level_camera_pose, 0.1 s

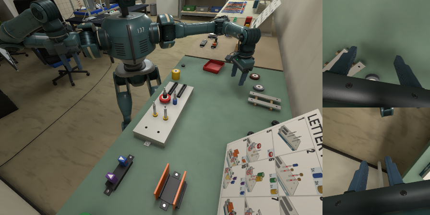R -394 300 577, 1 100 1, 97 -1 23, 33. L 376 439 644, 6 100 0, -9 0 100, 74. Base. Camera 542, -3 70 71, 100 5 0
R401575394501600501597499523033 L594610411506600500491500600074 B500500500

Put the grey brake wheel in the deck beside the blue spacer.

L608613414505600500483500599074
